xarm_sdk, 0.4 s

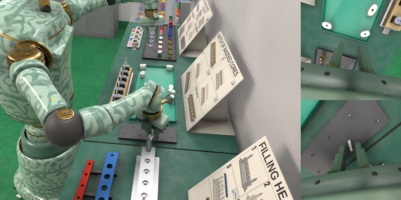R 506 -302 26, 9 12 -99, 78 -62 -1, 21. L 543 233 170, 7 -12 -99, -99 8 -8, 30. Base. Camera 411 -941 678, 10 79 -60, 100 -8 5
right.set_servo_cartesian([505.5, -301.7, 25.6, -179.7, -8.4, 51.5])
right.set_gripper_position(162)
left.set_servo_cartesian([542.5, 232.7, 169.8, -175.2, -6.4, -95.2])
left.set_gripper_position(235)
base.move(0.0, 0.0, 0.0)

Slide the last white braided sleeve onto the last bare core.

right.set_servo_cartesian([505.5, -301.7, 26.0, -180.0, -8.8, 51.5])
right.set_gripper_position(15)
left.set_servo_cartesian([542.5, 232.8, 169.9, -175.2, -6.4, -95.2])
